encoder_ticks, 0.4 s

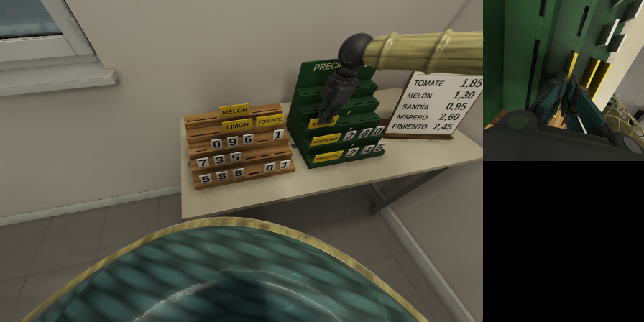R joints 119 35 61 104 -69 -74 -61, 731 -112 157, 0 0 -100, -87 -50 0, 4. Torso joints 541. Base. Head 18 53. Camera 121 22 601, 57 19 -80, 31 -95 0
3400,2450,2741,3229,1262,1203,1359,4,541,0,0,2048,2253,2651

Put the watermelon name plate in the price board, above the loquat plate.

3400,2450,2741,3229,1261,1203,1358,20,541,0,0,2048,2254,2649
